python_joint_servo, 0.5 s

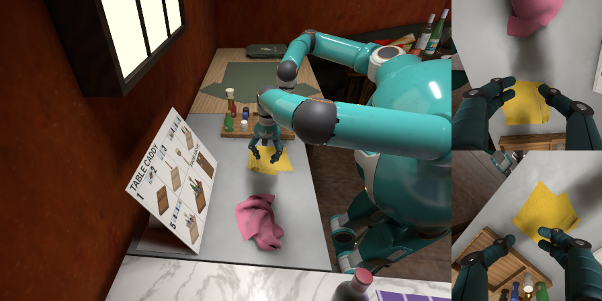R joints 88 69 -70 124 92 -86 26, 384 -182 137, -1 0 -100, 66 75 -1, 36, tips 0 -27 145, 12 26 147, -12 26 147. L joints 111 32 -93 90 -78 73 69, 449 -22 115, -1 0 -100, 99 -16 -1, 36, tips 0 27 145, 12 -25 147, -12 -26 147. Torso joints 463. Base. Camera 484 718 711, 11 -78 -61, -99 -11 -4
right.servo_j([1.542, 1.200, -1.224, 2.163, 1.609, -1.501, 0.455])
right.gripper.move(0.036)
right.move_thumb(0.000, -0.027, 0.145)
right.move_index(0.012, 0.026, 0.147)
right.move_middle(-0.012, 0.026, 0.147)
left.servo_j([1.939, 0.558, -1.624, 1.573, -1.359, 1.270, 1.208])
left.gripper.move(0.036)
left.move_thumb(0.000, 0.027, 0.145)
left.move_index(0.012, -0.025, 0.147)
left.move_middle(-0.012, -0.026, 0.147)
torso.move(0.463)
base.move(0.000, 0.000, 0.000)

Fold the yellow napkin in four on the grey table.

right.servo_j([1.522, 1.173, -1.224, 2.220, 1.580, -1.499, 0.148])
right.move_thumb(0.000, -0.027, 0.146)
left.move_index(0.012, -0.026, 0.146)
